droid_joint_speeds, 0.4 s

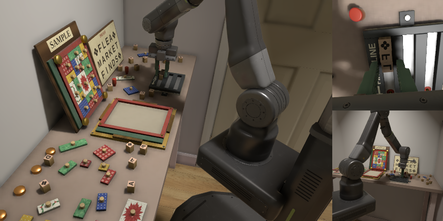R joints -6 36 94 0 51 -121, 522 -18 38, 0 0 -100, -80 -59 0, 27. Torso joints 370. Camera -216 677 575, 57 -58 -58, -67 -74 7

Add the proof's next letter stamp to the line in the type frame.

[0.15, -0.11, -0.21, 0.00, 0.33, 0.28, 0.75, 0.000]
